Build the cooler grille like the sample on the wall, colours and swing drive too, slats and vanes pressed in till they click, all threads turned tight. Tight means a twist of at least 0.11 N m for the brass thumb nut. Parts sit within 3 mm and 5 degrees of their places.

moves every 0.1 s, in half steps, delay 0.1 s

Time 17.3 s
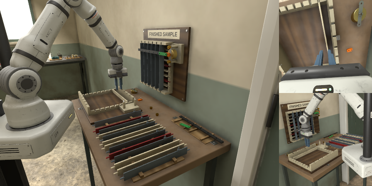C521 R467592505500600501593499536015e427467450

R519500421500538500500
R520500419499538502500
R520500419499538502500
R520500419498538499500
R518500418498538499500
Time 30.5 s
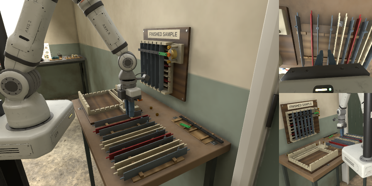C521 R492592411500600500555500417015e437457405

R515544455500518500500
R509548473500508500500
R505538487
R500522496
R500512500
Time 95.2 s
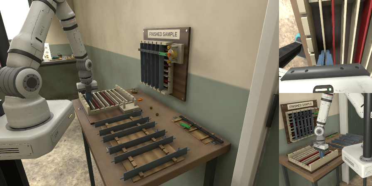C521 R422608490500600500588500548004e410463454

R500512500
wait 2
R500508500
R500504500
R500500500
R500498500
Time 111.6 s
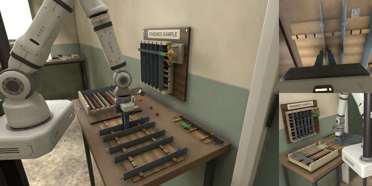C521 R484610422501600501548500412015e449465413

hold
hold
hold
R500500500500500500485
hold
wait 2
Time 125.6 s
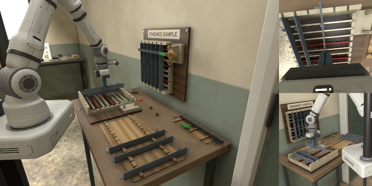C521 R444590501501600500547499412002e415460446

R482526538
R493524517
R498516503
R500508500
R500504500
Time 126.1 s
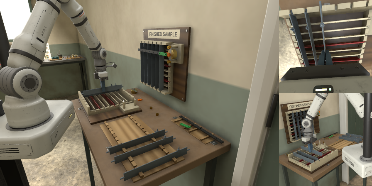C521 R441595506501600500547500412002e416464452

hold
R500500500
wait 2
R500506500
R500512500
R500516500502498501500
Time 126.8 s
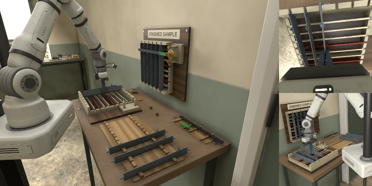C521 R441597506501600500547500412002e416465453

R500514500
R498514499
R500516500
R498518499
R498520499
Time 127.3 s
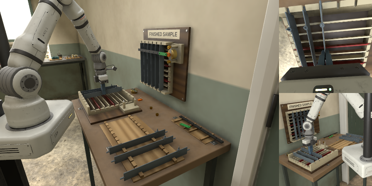C521 R441600506502600502548501412002e417466454

R498520499
R498524499
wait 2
R498520499
R498516499
R498512499
R498510499
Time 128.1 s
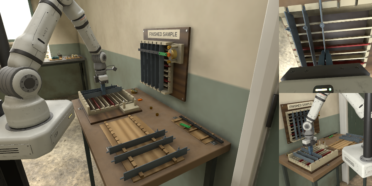C521 R441600506501600502548501412002e417466455

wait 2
R498504499
R498500499
R497500498
R495500497
R495502497
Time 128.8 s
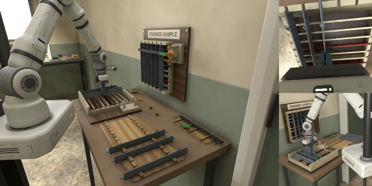C521 R441600506501600501548501412002e417466455

R497502498
R498502499
R498502499
R500504500
R502506501
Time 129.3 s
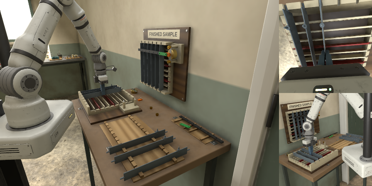C521 R441600506500600501548501412002e417466455

R503508499
R502510501
R502512501
R502512501
hold
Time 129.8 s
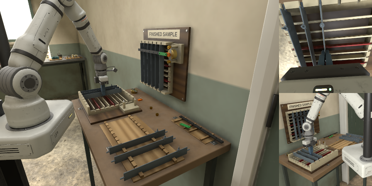C521 R441601506499600500548501412002e418467456

hold
R500508500
R500504500
R500500500
R500498500
hold
R500496500502500497500
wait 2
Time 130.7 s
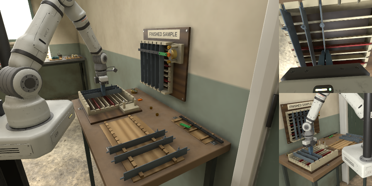C521 R441602506499600500548500412002e418467456

R500500500500500500500
hold
hold
hold
R500500500500500500513
hold
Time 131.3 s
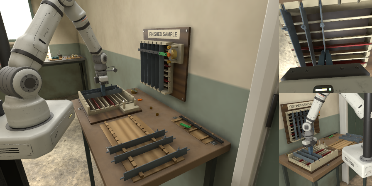C521 R441602506499600500548500412002e418467456

hold
hold
hold
hold
R500494500501500498500
R500480500502500497500
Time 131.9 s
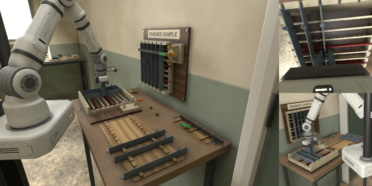C521 R441602506499600500548500412015e418467456

R500462496
R504440489
R514436471
R533452440
R545476415
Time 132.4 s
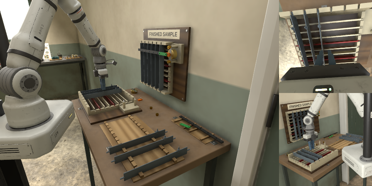C521 R443589501501600501548501412015e414461447

R551492405
R551498405
R551500405
R552500403
R550500402
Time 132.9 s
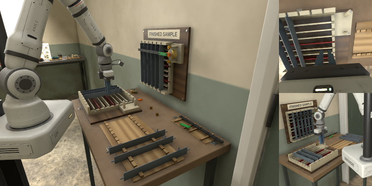C521 R457587476500600501548501412015e418455433

R550500402
R552500403
R552500403
R552500403
R552500403
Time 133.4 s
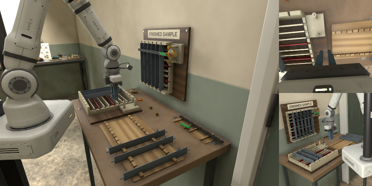C521 R470587450500600501548501412015e422453421

R552500403
R552500403
R552500403
R552500403
R552500403
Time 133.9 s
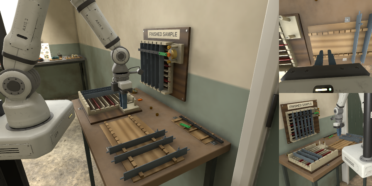C521 R484587423501600501548501412015e428453410

R555502402
R555502402
R551512409497500501500
R543532423
R532552445
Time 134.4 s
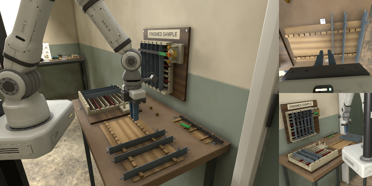C521 R498590396500600501548501412015e439458398

R518560469
R507554488
R501538498
R500522500
R500512500
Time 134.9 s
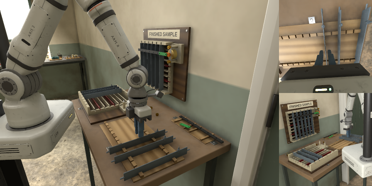C521 R500602392500600500548500412015e449464395

hold
hold
hold
R498510499
R498522499
R498530499
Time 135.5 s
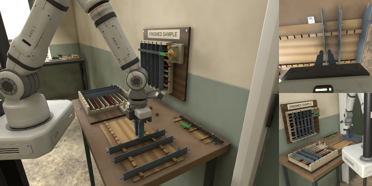C521 R500603392500600500548500412015e450465395

R500530500
R500524500
R500516500
R500508500
R500504500
